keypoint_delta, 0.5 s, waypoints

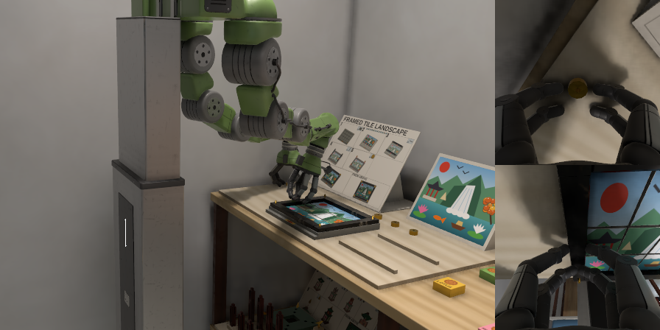R 180 527 1826, -33 93 -17, 46 0 -89, 21, tips 18 -18 147, 18 19 146, -18 8 144, -18 -8 144. L 171 571 2115, 0 100 0, 91 0 -41, 38, tips 18 27 131, 18 -27 130, -18 -27 131, -18 26 131. Base. Camera 581, 1 22 97, 100 -3 0

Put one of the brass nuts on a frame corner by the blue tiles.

R500501500507500487494500512t500500499i500499499m500501500r500499500 L499502500489500506516501494t500492500i500507500m500507499r500493500 B500500500
